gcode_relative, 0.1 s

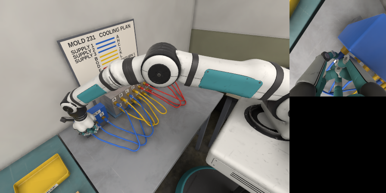R 704 373 84, 15 -3 -99, -21 -98 0, 13, tips 0 -11 147, -14 4 119, 8 14 150, -7 15 149, 20 7 91. Base. Camera 141 459 678, 57 -53 -63, -73 -68 -9

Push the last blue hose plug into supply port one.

G91 G1 X-2.7 Y0.0 Z-1.2 A0.0 B0.0 C0.0 S0.4
M100 (base) 0.3 0.0 0.0
